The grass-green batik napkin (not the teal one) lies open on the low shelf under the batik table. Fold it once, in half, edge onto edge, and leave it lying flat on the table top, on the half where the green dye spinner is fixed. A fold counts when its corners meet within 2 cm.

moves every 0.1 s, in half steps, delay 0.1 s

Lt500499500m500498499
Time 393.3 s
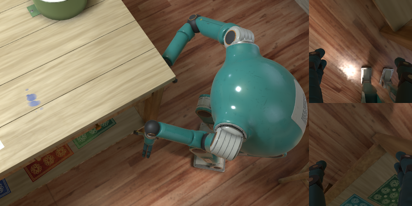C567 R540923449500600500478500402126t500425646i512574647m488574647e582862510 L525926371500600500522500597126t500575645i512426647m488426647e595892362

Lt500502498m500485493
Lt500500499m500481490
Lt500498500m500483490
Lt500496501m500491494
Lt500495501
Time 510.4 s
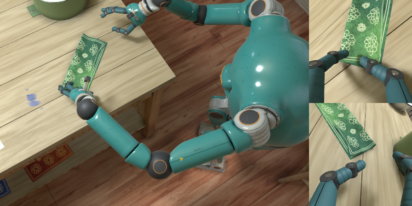C567 R483799455424560477444456570059t500501640i512567647m488586640e577815488 L449808390472572564592540495038t500507643i512470647m488434646e526776310

L516474449512494507500e529498435
L521478437517492508500e543502420
L524482432518490511500e554504415
L530496433519488513500
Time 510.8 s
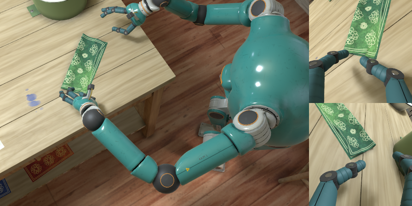C567 R483799455424560477444456570059t500501640i512567647m488586640e577815488 L452802380465565568589545502038t500507643i512470647m488434646e532775297

L530498439519488513500
L524502453514490511500
L514500471509494508500
L507500488505498503500
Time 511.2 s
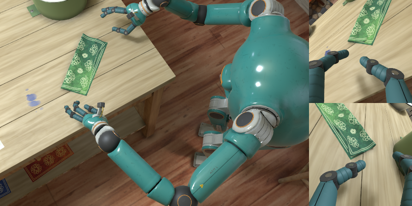C567 R483799455424560477444456570059t500501640i512567647m488586640e577815488 L458801368454553571584552516038t500507643i512470647m488434646e545776281

hold
L500502500
hold
R500498500t500484505i500476500m500478507 L500498500t500515502i500496500m500533500
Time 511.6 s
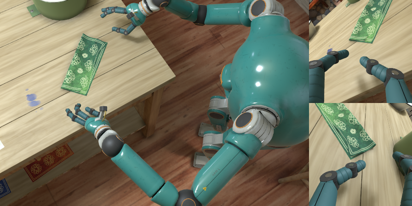C567 R483799455424560477444456570059t500501640i512567647m488586640e577815488 L459801366452551572583553518038t500507643i512470647m488434646e547776279

R502488499t500452507i500485500m500466506 L502486499t500530503i500488500m500524500
R506476498t500441505i500498499m500478504 L506472498t500537502i500480500m500510499
R513456496t500445501i500517500m500500501 L513450496500498500500t500540500i500475500m500486499
R520440496501500502500t500462498i500521500m500515500 L522434496500496500500t500536499i500475500m500477500
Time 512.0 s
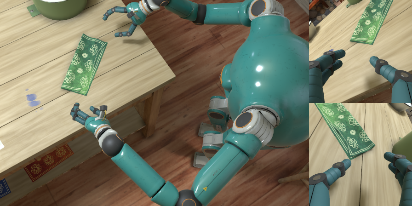C567 R483796454424560477444456570076t500462648i512553647m488559647e576814489 L460798366452551572583553518057t500532646i512460647m488457647e547774279

R529436493501500504500t500480498 L530430497500490500500t500530499i500474499m500475500
R536442489502500506500 L539436497500484500500t500517500
R542448488502500506500 L545442497500480500500
R540454488502500506500 L543450498500478500500t500505499
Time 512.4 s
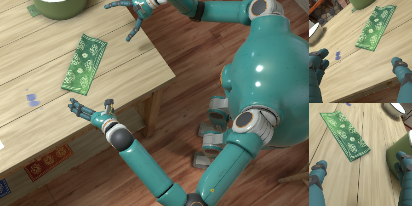C567 R489783453422558477445454570126t500426646i512574647m488574647e572809490 L466784365447551568581553524125t500571646i512429647m488428647e551764274

R531468491502498506500 L533462499500482500500t500503499i500499500
R519480494 L521476500500488500500t500502499
R508490498 L510488499
hold
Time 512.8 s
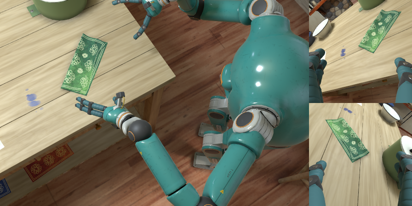C567 R496776451420555477447451569126t500425645i512574647m488574647e571807490 L473775365438550561577554534126t500575645i512426646m488426647e555755271

L500502500
hold
hold
hold
